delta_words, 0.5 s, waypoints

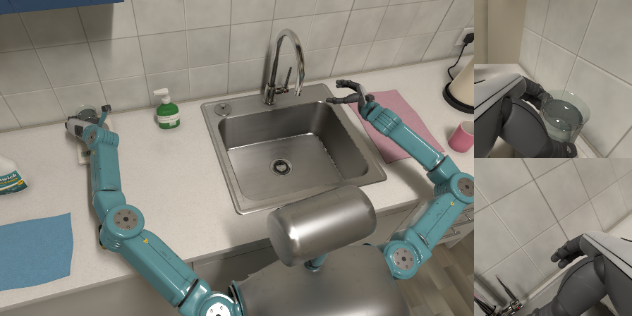R 384 827 953, -83 31 46, 48 0 87, 85, tips 15 -3 124, 21 97 126, 4 97 125. L -445 890 836, -2 56 83, 100 0 2, 55, tips 15 -12 124, 21 -82 125, 4 -82 125. Camera 1890, 4 79 62, 100 -5 0

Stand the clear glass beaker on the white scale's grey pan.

R right 0 open 1t500499500i500500500m500500500 L down 14 tipaway 0 close 15t502479497i499513498m500508499
